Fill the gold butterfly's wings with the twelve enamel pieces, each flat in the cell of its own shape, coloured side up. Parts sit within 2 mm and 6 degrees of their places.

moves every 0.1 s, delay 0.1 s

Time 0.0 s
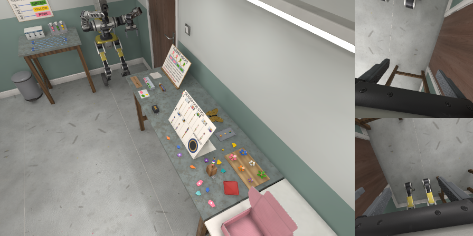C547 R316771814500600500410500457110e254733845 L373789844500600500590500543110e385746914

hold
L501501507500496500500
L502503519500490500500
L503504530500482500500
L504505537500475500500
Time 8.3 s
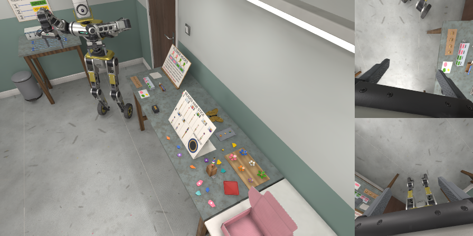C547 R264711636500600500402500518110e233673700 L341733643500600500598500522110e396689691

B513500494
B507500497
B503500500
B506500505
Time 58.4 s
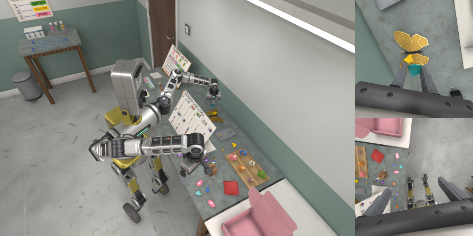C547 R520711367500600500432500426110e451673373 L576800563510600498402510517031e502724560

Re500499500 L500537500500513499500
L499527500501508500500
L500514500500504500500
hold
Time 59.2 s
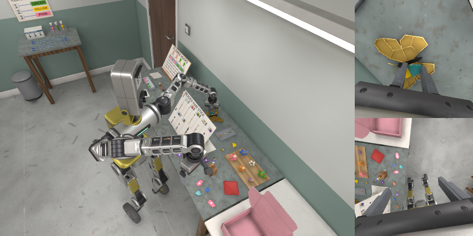C547 R520711367500600500432500426110e450673373 L576819563510599495408511539031e508729558

L499504503
L499504502
L499504501
L498504502
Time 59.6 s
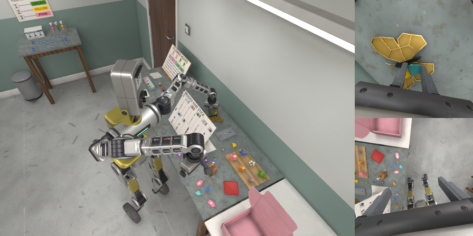C547 R520711367500600500432500426110e450673373 L575821564510599496408511539031e508730558

L499504501
hold
hold
L499501500
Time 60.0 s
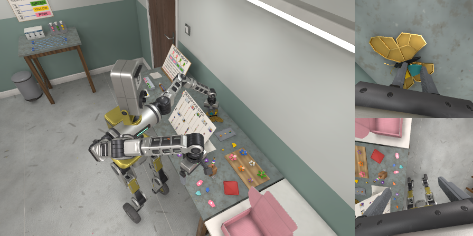C547 R520711367500600500432500426110e450673373 L575822565510599495408511539031e508730558

L499498500
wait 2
L499501500
L499502500
hold
L499502500
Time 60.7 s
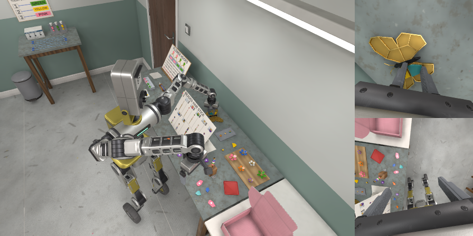C547 R520711367500600500432500426110e450673373 L575822565510599496408511539031e508730558

hold
hold
L499501500500500500510
L499501500500500500505
hold
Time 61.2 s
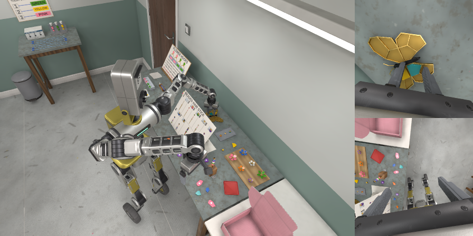C547 R520711367500600500432500426110e450673373 L575822565510599496408511539041e508730558

hold
hold
hold
L502488496500499500500e495499502
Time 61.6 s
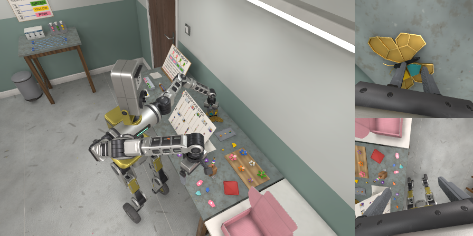C547 R520711367500600500432500426110e450673373 L575822565510599496408511539036e508730558

L504476489500498500500
L508470475500496501500
L512469461500495501500
L515471452501494501500e509492497
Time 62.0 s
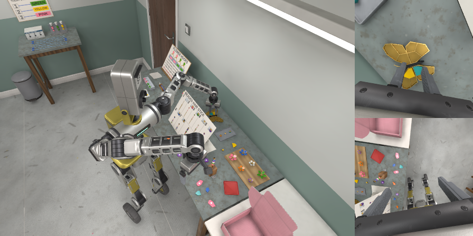C547 R520711367500600500432500426110e450673373 L577812557510599496407511534036e506727559

L516475449501492501500e515495495
L517477448500491501500e519498492
L517479446500491501500
L517481446500491501500
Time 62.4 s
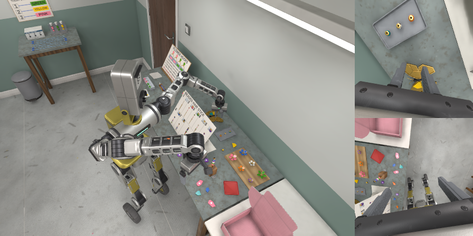C547 R520711367500600500432500426110e450673373 L585800534509600498403509523036e513725556

L516482446500491501500
L516482446500490501500
L516482445500489501500
L516482445500489501500
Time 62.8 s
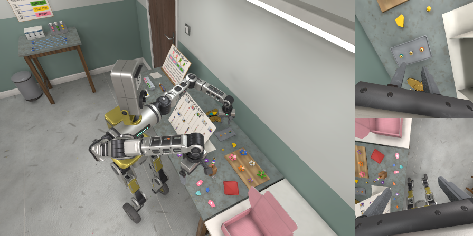C547 R520711367500600500432500426110e450673373 L593792510507600500401507509036e526724549

L514482445500489500500
L511482444500489500500
L507481444499489501500
Re499500500 L502480444499489501500e524494465
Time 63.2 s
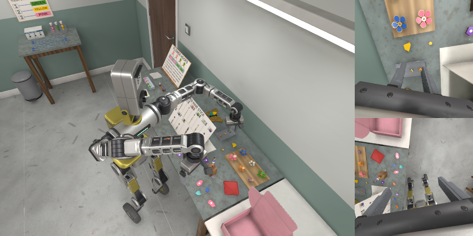C547 R520711367500600500432500426110e450673373 L598784485506600501401506492036e540725535

L497480445500489501500
L488479447500488501500
L479479450500488501500
L469479457500489501500
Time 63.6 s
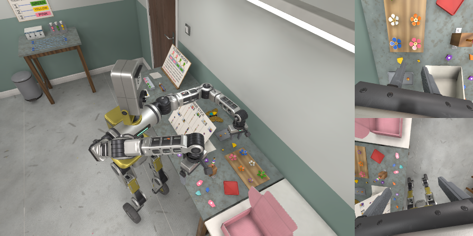C547 R520711367500600500432500426110e450673373 L596775461504600501403504474036e550722520

L459480464499489501500
L451483474499489501500
L446486482499489501500
L443490488500489501500
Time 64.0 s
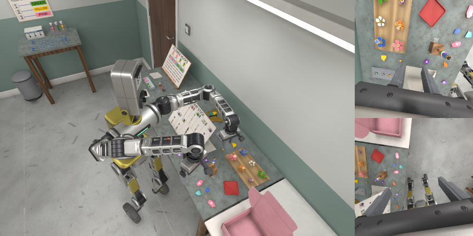C547 R520711367500600500432500426110e450673373 L577766446503600501409503459036e552720514

L441494492500489501500e499493502
L441503493499490501500e500496499
L443512494499490502500e502502495
Re500500500 L448525495500491502500e503505491
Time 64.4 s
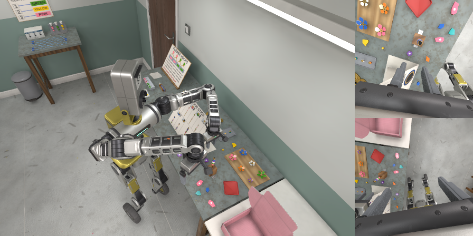C547 R520711367500600500432500426110e451673373 L551766442503600501417503445036e552718514

L455537495499491501500
L466547496499491501500
L476552498500492502500
L485551499500494502500
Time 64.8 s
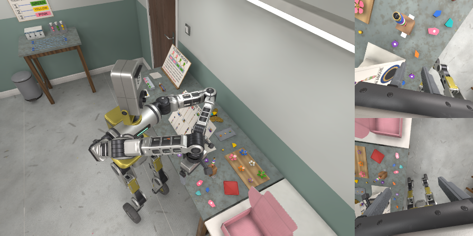C547 R520711367500600500432500426110e450673373 L533783440501600501425501434036e554723509

L493546499499495501500
L497537500499496500500
L498527500e500509496
L499514500500499500500e501501497
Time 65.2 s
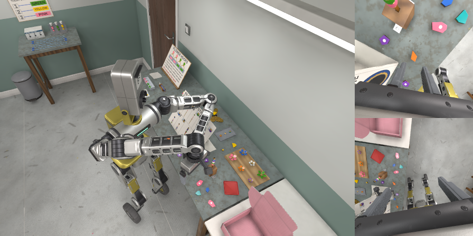C547 R520711367500600500432500426110e450673373 L530803439500600500430500429036e555732505

L500504500
hold
hold
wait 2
L501500500
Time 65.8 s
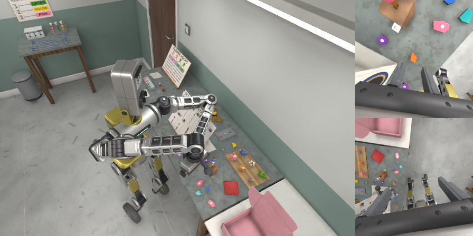C547 R520711367500600500432500426110e451673373 L530804439500600500430500429036e555731505

hold
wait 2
L500499499
Le502489497
L500500500e503480494
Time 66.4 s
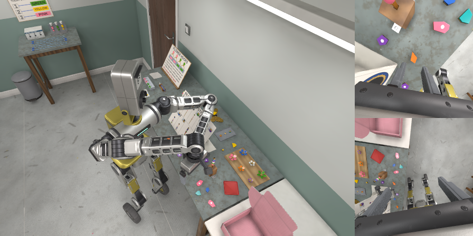C547 R520711367500600500432500426110e450673373 L530804439500600500430500429036e555730504

Le503479492
Le501481492
Le501479491
Le500479489
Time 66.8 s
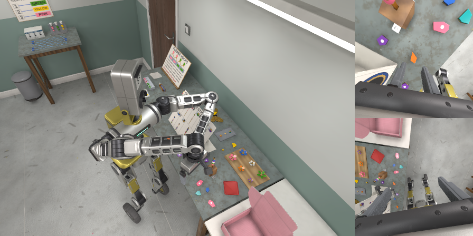C547 R520711367500600500432500427110e450673373 L530804439500600500430500429036e556723501

Le500479490
hold
Le500494498
hold
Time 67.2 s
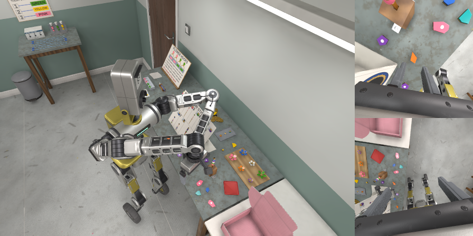C547 R520711367500600500432500426110e450673373 L530804439500600500430500429036e556715498

hold
hold
L500507500e501508500
L500515500e502517501
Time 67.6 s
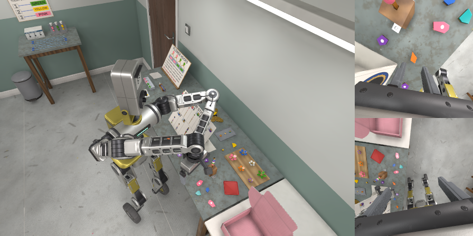C547 R520711367500600500432500426110e450673373 L530804439500600500430500429036e556714497

L501521500e502522501
L501523500e502521500
L500520500
L500515500
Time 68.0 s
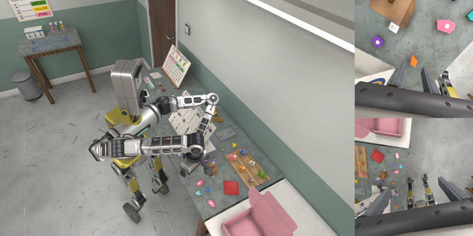C547 R520711367500600500432500426110e450673373 L530812439500600500430500429036e557723497

L499508500
hold
L500500500
hold
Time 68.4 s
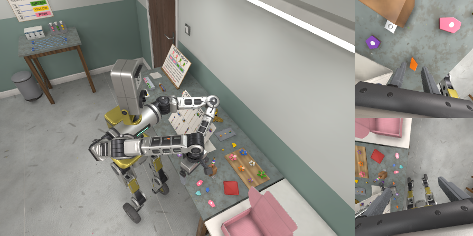C547 R520711367500600500432500426110e450673373 L530816439500600500430500429036e557725496

L500501500
L500507500499499500500
L500514500500499500493e500511499
L500515500
L499512500
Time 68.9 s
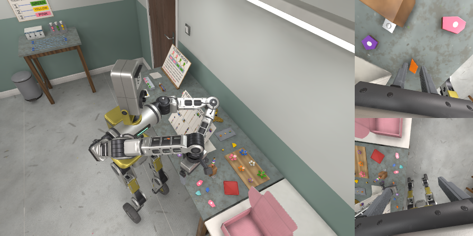C547 R520711367500600500432500426110e450673373 L530820439500600500431500428029e557728495

L500507500
L500503500
hold
hold
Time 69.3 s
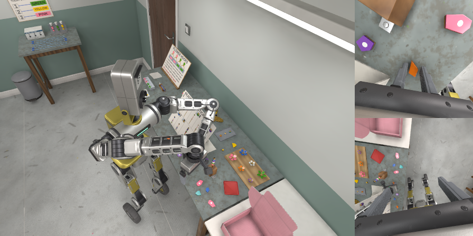C547 R520711367500600500432500426110e451673373 L530823439500600500431500428029e557730494

L500500500500500500486
hold
hold
L500500500500500500494
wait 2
L500487500
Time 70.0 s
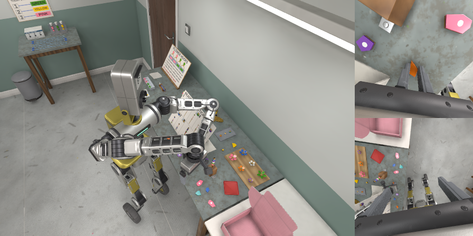C547 R520711367500600500432500426110e450673373 L530823439500600500431500428018e557730494

L500471499
L501457499500501500500
L502447500
L504442500500501500500e496473516
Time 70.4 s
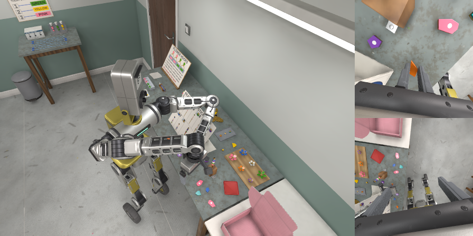C547 R520711367500600500432500426110e450673373 L530812439500600500430500428018e556725498

L507441499500502500500e495473515
L511442498500502500500e494477514
L515443497501502500500e495480513
L522446496501503500500e495483509
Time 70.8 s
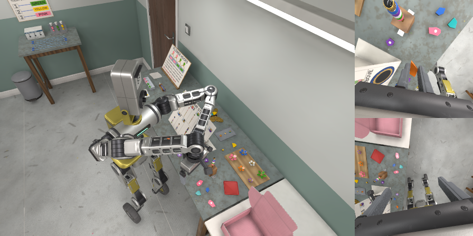C547 R520711367500600500432500426110e450673373 L533786439500600499428500430018e554714506

L530452494e496486505
L541466492500502501500e498492500
L550482490500503500500e500495496
L555501489500503500500
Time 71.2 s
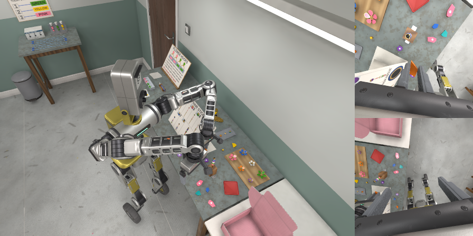C547 R520711367500600500432500426110e450673373 L547765436500600500426500433018e552708508

L555516490500502499500
L554527494500502499500
L552532499500503499500
L549534509500503499500
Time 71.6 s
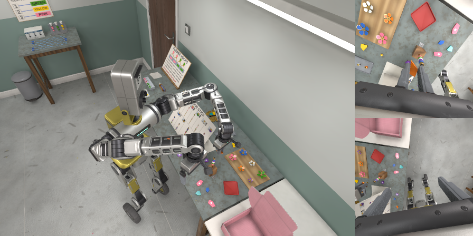C547 R520711367500600500432500426110e450673373 L570770433499600500423499436018e554710503

L546534519500503499500
L539531532500503499500
L531528542500503499500
L522523551500502499500e493508531
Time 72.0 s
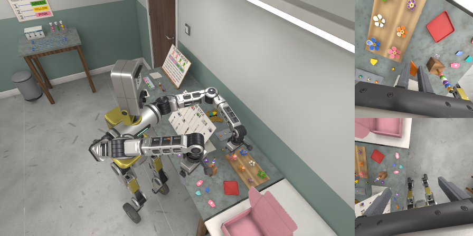C547 R520711367500600500432500426110e450673373 L590783441499600500420499440018e555717503

L515518556500502499500e490506536
L508513557500503500500
L503511558500503500500
L499508559500503500500
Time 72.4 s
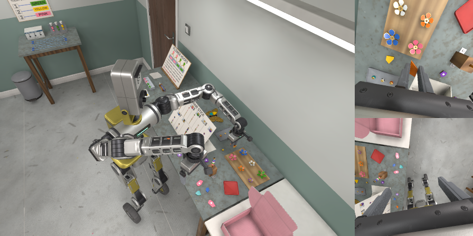C547 R520711367500600500432500426110e450673373 L597792465500600500418500443018e551720518

L496507560500503500500
L495506559
L494506559501502500500
L493507559501503500500
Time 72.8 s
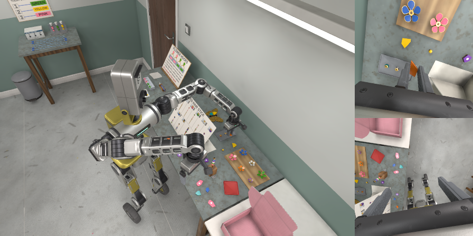C547 R520711367500600500432500426110e450673373 L595795492500600499416500446018e540724536

L493509559
L493512558500502500500e475509521
L493515557500502500500e476511518
L493519555500502500500
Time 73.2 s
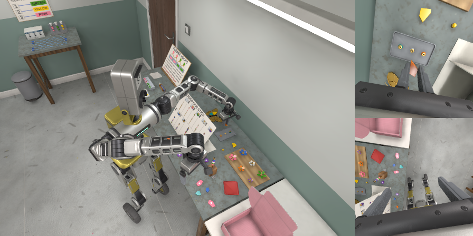C547 R520711367500600500432500427110e450673373 L592799518500600500414500449018e528728547

L493523553500502500500
L494527544
L495530533501501500500
L496528521
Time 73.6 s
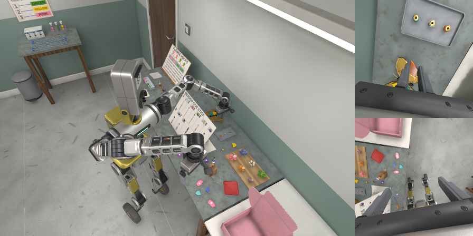C547 R520711367500600500432500426110e450673373 L588809541500600499413500451018e521730552

L497523511500501500500
L498513504
L500504501
L500500500
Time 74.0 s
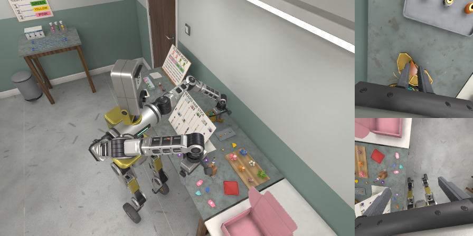C547 R520711367500600500432500426110e450673373 L587819547500600500412500453018e523730550

hold
hold
L500503500
L499506501
L499507502
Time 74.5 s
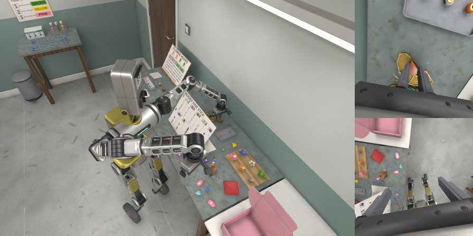C547 R520711367500600500432500426110e450673373 L587820547500600500412500452018e524730550

L499506502e503496498
L500504501e504495497
L500504500e504497497
Le503497498
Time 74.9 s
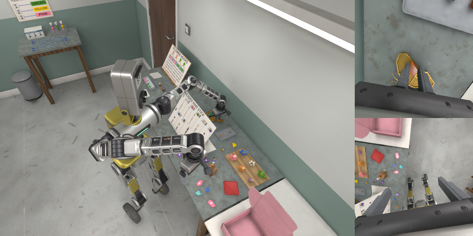C547 R520711367500600500432500426110e450673373 L586822548500600500412500453018e525729549

hold
hold
hold
L500502500500500500510
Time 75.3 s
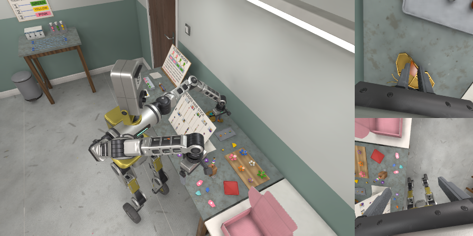C547 R520711367500600500432500426110e450673373 L586822547500600500412500453019e526728548

L500502500500500500505
hold
hold
hold
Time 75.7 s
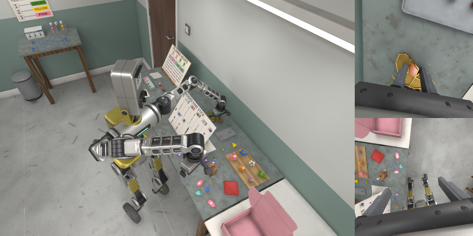C547 R520711367500600500432500426110e450673373 L586823547500600500412500453029e526728548

hold
hold
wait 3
L500486499
L502471498
